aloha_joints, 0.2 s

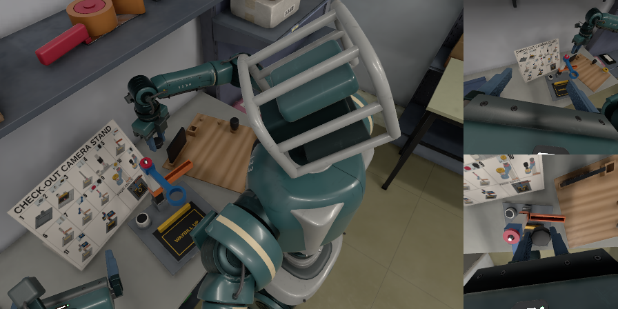R joints 92 3 -82 73 -91 98 59, 485 45 303, 1 0 -100, 18 -98 0, 36. L joints 121 127 -55 122 -50 91 -20, 209 432 538, 80 -34 -50, -45 -88 -14, 110. Torso joints 481. Base. Camera -97 400 1039, 39 -49 -78, -79 -62 -1
[2.107, 2.208, -0.962, 2.135, -0.881, 1.590, -0.342, 1.00, 1.600, 0.056, -1.432, 1.272, -1.596, 1.708, 1.030, 0.33, 0.481, 0.000, 0.000, 0.000]

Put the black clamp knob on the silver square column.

[2.107, 2.208, -0.962, 2.135, -0.881, 1.590, -0.341, 1.00, 1.643, -0.082, -1.417, 1.141, -1.577, 1.727, 0.963, 0.26, 0.481, 0.000, 0.000, 0.000]
